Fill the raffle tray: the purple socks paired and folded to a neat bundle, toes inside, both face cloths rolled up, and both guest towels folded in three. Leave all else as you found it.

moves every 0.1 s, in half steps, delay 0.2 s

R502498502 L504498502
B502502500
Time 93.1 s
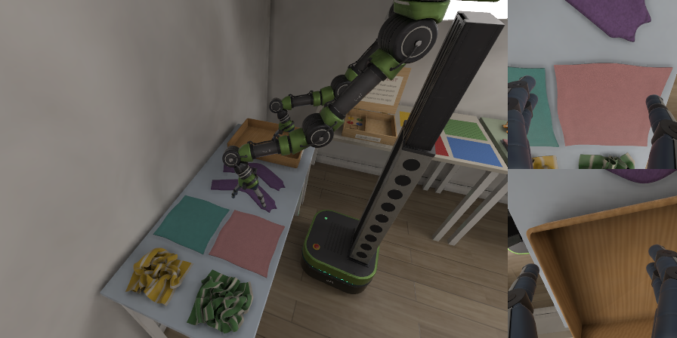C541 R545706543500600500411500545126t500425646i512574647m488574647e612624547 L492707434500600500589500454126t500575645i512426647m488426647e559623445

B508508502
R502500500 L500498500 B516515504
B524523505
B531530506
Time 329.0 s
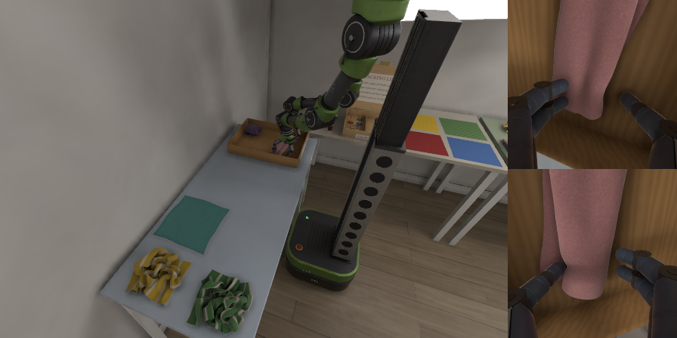C541 R559729595476597510410474536060t500459646i512536646m488536647e622637551 L541729552472595511589530465061t500542646i512464647m488464647e570629482

R509492493500500498500 L509490495
R507482495t500501500 L507482495
R504472498t500502500 L506474495
R502462498503500508500 L504462498503500506500
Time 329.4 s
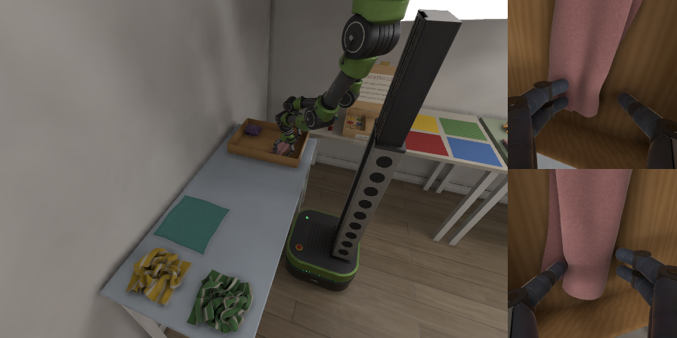C541 R560729594478597509410476536059t500460646i512536646m488536647e623637550 L543728552475596509590527465057t500538646i512464647m488464647e570630481

R500454498506500515500t500502499 L502454498506500513500
R498444498508500521500 L498446498508500521500
R494438501511500525500 L494438499511500525500
R492434501511500527500 L490434501511500527500
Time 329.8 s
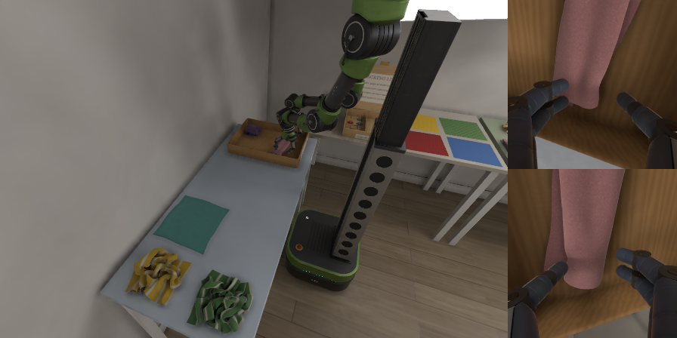C541 R560722594473596511411471535056t500462646i512536646m488536647e628637547 L543722552471595511588531465057t500538646i512464647m488464647e573632475

R488436503511500527500 L488436503511500527500
R486444504509500523500 L486446504509500523500
R488458503506500517500 L488458503506500517500
R492474501 L492474503
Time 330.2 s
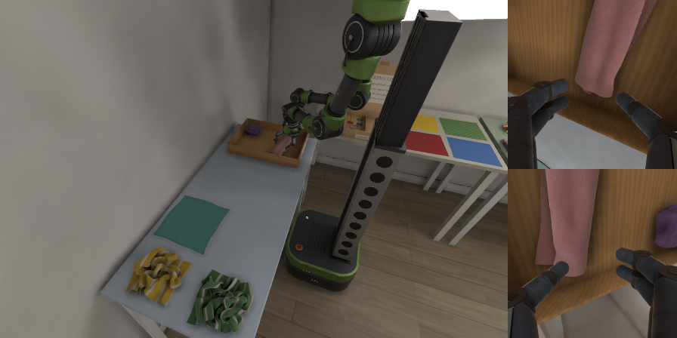C541 R558711595459589517417455533056t500463645i512536646m488536647e635636541 L541711552457588517582547468057t500538646i512464647m488464647e577635468

hold
L500496498500500502500
hold
hold
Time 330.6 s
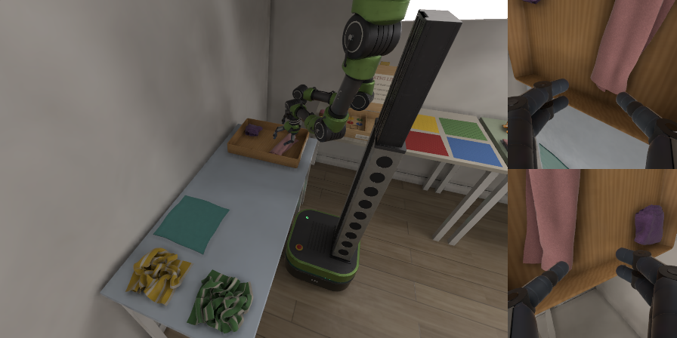C541 R556707596454587518419450532056t500463645i512536646m488536647e636636540 L539707553452586519580552468057t500538646i512464647m488464647e577635467

hold
B500504500
B500511500
B500518500
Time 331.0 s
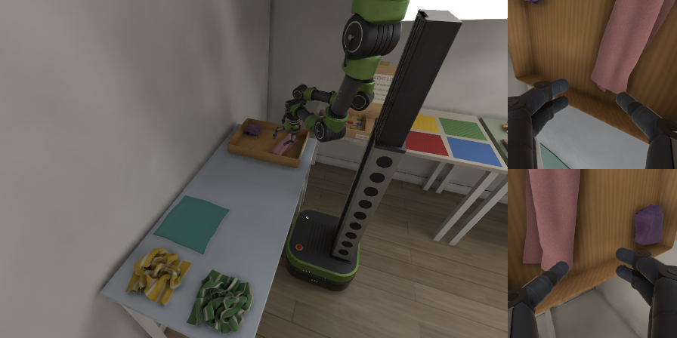C541 R556707595453587518420450532056t500463645i512536646m488536647e636636540 L539707553451585519579552468057t500538646i512464647m488464647e577635466

B500526500
B500533500
B500540501
B500546501
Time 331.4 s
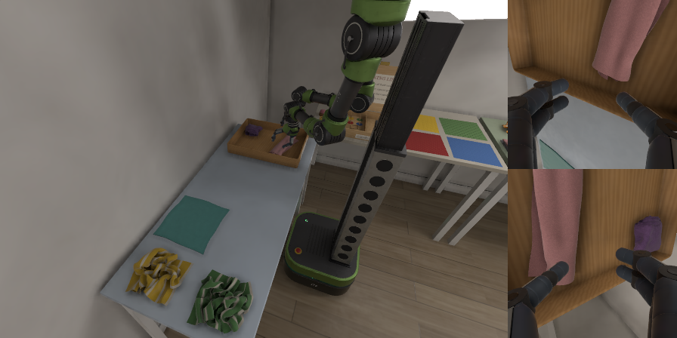C541 R552707585454587518420450532056t500463645i512536646m488536647e633636530 L535707543451585518579552468057t500538646i512464647m488464647e573635456

B500551500
B499556500
B499560501
R502498498 B500564501
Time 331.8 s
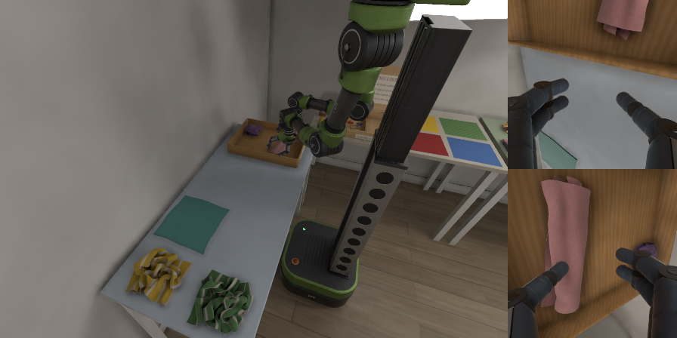C541 R544707564454587518419450532056t500463645i512536646m488536647e624636509 L527707522451585518579552469057t500538646i512464647m488464647e565635435

B500567501
B500569500
B500570500
B500570501
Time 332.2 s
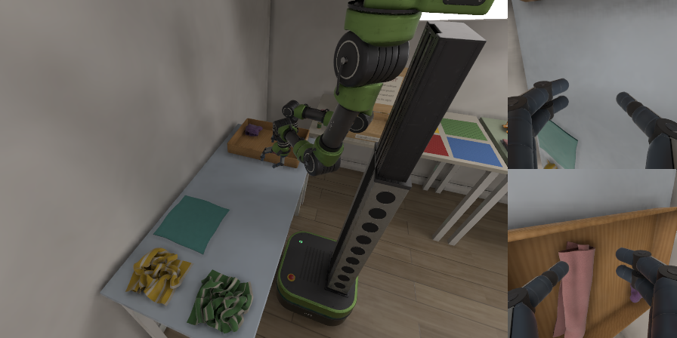C541 R533707537453587518419450532056t500463645i512536646m488536647e613636482 L516707494451585518579552469057t500538646i512464647m488464647e555635408

B499570501
B499569501
B500566501
B500563500
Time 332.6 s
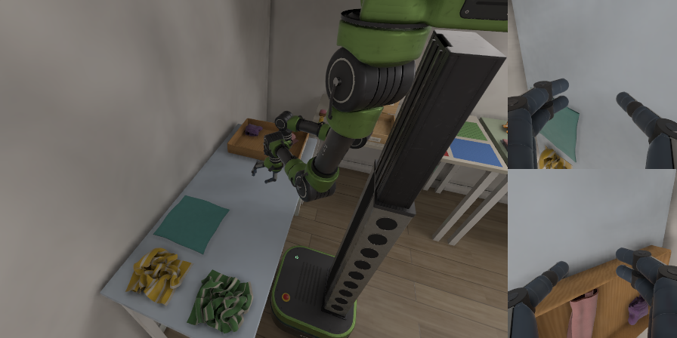C541 R522707508453587518419450532056t500463645i512536646m488536647e602636453 L505707465451585518580552469057t500538646i512464647m488464647e543635379

B500559500
B500555501
B500550501
B500544500
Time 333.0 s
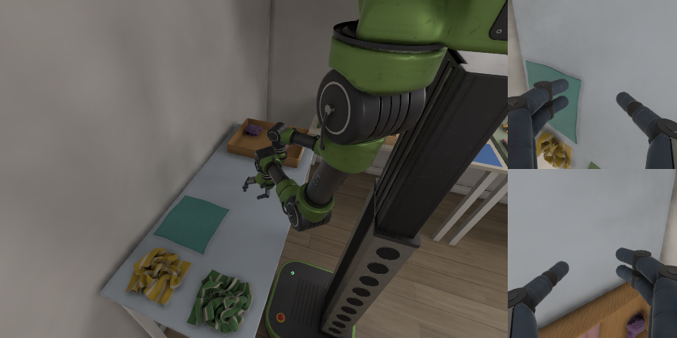C541 R511707483454587518419450531056t500463645i512536646m488536647e592636428 L495707440451585518580552469057t500538646i512464647m488464647e534635354

B500538500
B500531500
B500524500
B500517500
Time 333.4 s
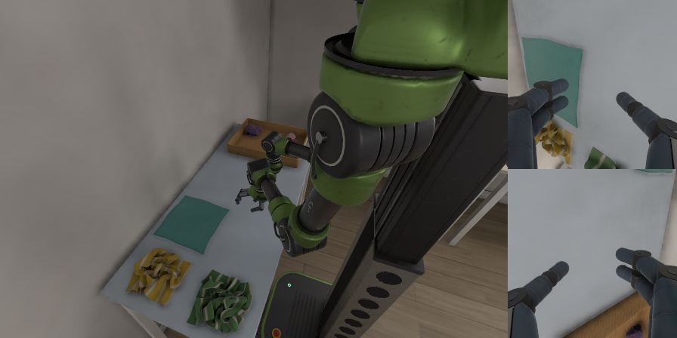C541 R505707466454587518419450531056t500463645i512536646m488536647e586636412 L488707423451585519580552469057t500538646i512464647m488464647e527635338

B500509500
hold
hold
R499490490t500503500i500497500m500497500 L499486490t500496500i500504500m500504500
